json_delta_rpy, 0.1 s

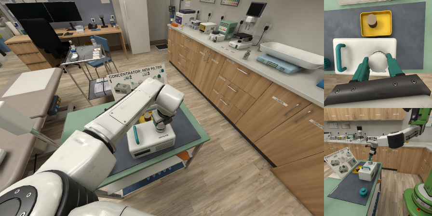R 799 13 198, 33 1 -94, 3 -100 0, 47. Camera 512 158 655, 59 -32 -74, -47 -88 0

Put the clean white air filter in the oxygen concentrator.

{"arm": {"position": {"x": 0.0, "y": 0.2, "z": -2.3}, "grip": 0.40}}
